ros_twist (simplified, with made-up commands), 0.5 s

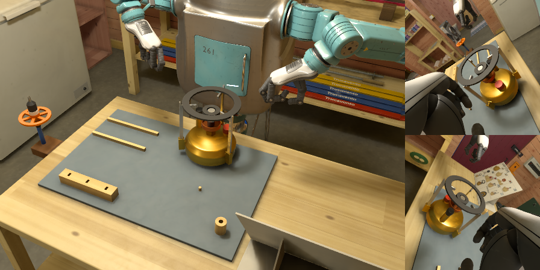R 371 -119 227, 0 0 -100, 48 88 0, 18, tips 17 24 107, 17 70 108, 7 43 74. L 384 270 226, -1 0 -100, -39 92 0, 18, tips 17 -24 106, 17 -70 108, 6 -43 74. Base. Camera 1205 430 792, -70 -32 -64, -43 90 1

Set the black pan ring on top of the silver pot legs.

right_twist: {linear: {x: -0.002, y: -0.001, z: -0.001}, angular: {x: 0.01, y: 0.00, z: 0.01}}
right_gripper: {position: 0.018}
right_thumb: {thumb_x: 0.000, thumb_y: 0.000, thumb_z: 0.000}
right_index: {index_x: 0.000, index_y: 0.000, index_z: 0.000}
right_middle: {middle_x: 0.000, middle_y: 0.000, middle_z: 0.000}
left_twist: {linear: {x: -0.016, y: 0.021, z: 0.001}, angular: {x: 0.00, y: -0.01, z: 0.13}}
left_gripper: {position: 0.018}
left_thumb: {thumb_x: 0.000, thumb_y: 0.000, thumb_z: 0.000}
left_index: {index_x: 0.000, index_y: 0.000, index_z: 0.000}
left_middle: {middle_x: 0.000, middle_y: 0.000, middle_z: 0.000}
cmd_vel: {linear: {x: 0.000, y: 0.000}, angular: {z: 0.000}}
